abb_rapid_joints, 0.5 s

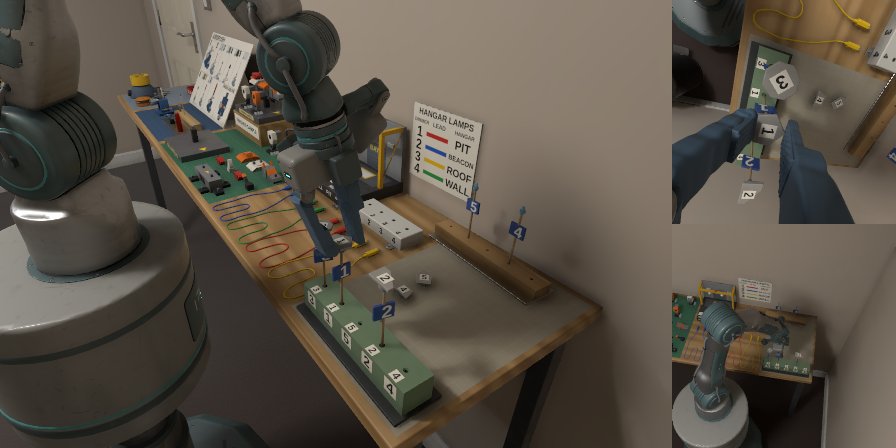R joints 25 9 135 9 24 40, 409 -160 989, 22 -3 -97, 94 29 21, 30. Torso joints 187. Base. Camera 260 -640 1313, 22 83 -52, 96 -27 -2
MoveAbsJ [25.2,8.7,134.6,9.3,24.4,40.3], vmax, fine, tool0;
g_MoveTo 29.7;
Set_torso [187.0];
Set_base [0.0,0.0,0.0];

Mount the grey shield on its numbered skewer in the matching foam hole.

MoveAbsJ [25.2,11.4,135.0,10.9,21.2,38.5], vmax, fine, tool0;
g_MoveTo 0.4;
Set_base [0.0,-0.1,0.0];
